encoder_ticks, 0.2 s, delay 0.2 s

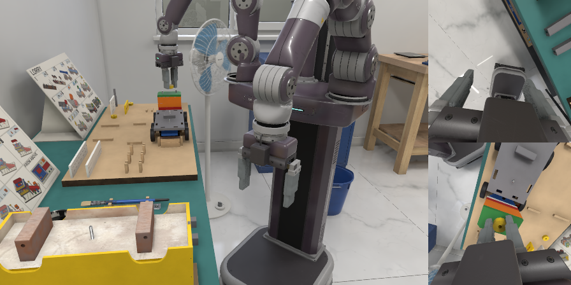R joints 69 -2 32 116 -1 34 -145, 159 -458 181, -1 -1 -100, 97 -23 -1, 24. L joints -1 40 14 82 0 44 1, 524 184 124, 0 0 -100, 0 -100 0, 94. Torso joints 708. Base. Camera 1049 458 483, -72 -57 -40, -62 79 1
2838,2023,2415,3365,2033,2432,398,24,2042,2497,2213,2980,2047,2550,2054,94,708,0,0,2048

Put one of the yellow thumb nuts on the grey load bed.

2597,1983,2423,3414,2042,2418,280,16,2042,2498,2213,2980,2048,2550,2054,94,708,0,0,2048
